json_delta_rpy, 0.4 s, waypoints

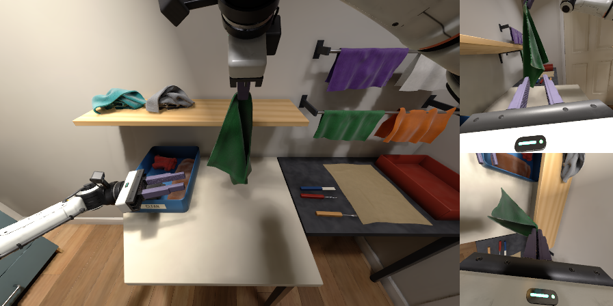R 525 -31 469, 67 -5 -74, 74 -1 67, 3. L 489 156 205, 20 -98 5, -98 -20 0, 36. Base. Head 0 38. Camera 157 0 576, 79 0 -61, 0 -100 0

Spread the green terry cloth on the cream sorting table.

{"right": {"position": {"x": 0.0, "y": 0.0, "z": 0.2}, "rotation": {"roll": 0.0, "pitch": -0.2, "yaw": 0.0}, "grip": 0.01}, "left": {"position": {"x": 0.2, "y": 0.0, "z": -0.2}}}
